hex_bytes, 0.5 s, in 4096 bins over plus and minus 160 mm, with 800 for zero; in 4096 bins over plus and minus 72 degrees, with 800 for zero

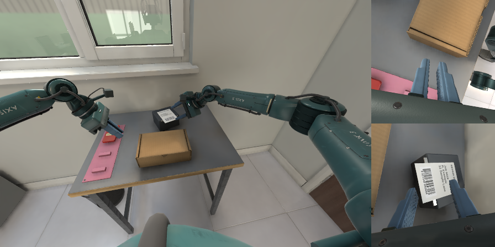R -46 348 533, -70 63 32, -36 -71 61, 49. L -254 334 367, 43 89 15, 34 -1 -94, 13. Base. Camera 1185, 0 62 79, 100 0 0

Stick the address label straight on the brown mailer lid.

7DA7A49EA7FB7F78078DE800800800800800800E1B800800800
